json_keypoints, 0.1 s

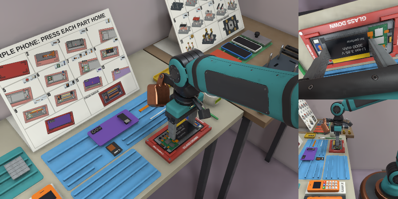R 439 -254 27, 0 0 -100, 36 93 0, 77. Camera 264 336 702, 32 -66 -68, -90 -44 0
{"arm": {"points": [438.8, -253.4, 146.7, 421.4, -299.0, 26.7, 456.2, -208.1, 26.6]}}

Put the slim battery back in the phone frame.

{"arm": {"points": [438.2, -253.3, 144.5, 421.4, -297.1, 24.6, 454.8, -209.9, 24.4]}}
